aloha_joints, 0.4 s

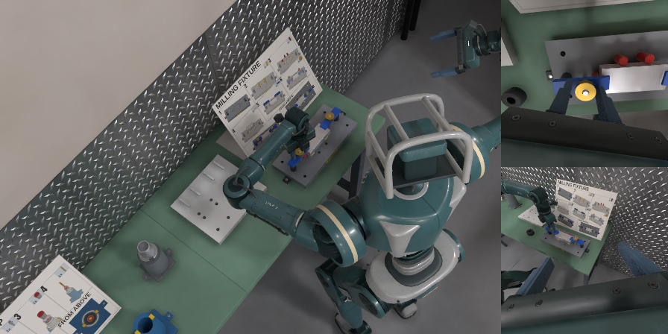R joints 4 68 58 121 -62 95 -21, 317 -352 401, 61 60 -52, 77 -60 21, 110. L joints 81 27 -85 100 -98 92 74, 440 71 92, 0 -1 -100, 1 -100 1, 40. Torso joints 380. Base. Camera -376 571 1721, 46 -18 -87, -53 -84 -11
[1.415, 0.472, -1.492, 1.749, -1.704, 1.597, 1.283, 0.37, 0.071, 1.193, 1.012, 2.120, -1.079, 1.664, -0.362, 1.00, 0.380, 0.000, 0.000, 0.000]

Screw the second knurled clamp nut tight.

[1.400, 0.467, -1.472, 1.743, -1.712, 1.617, 1.691, 0.37, 0.071, 1.193, 1.013, 2.120, -1.079, 1.665, -0.362, 1.00, 0.380, 0.000, 0.000, 0.000]
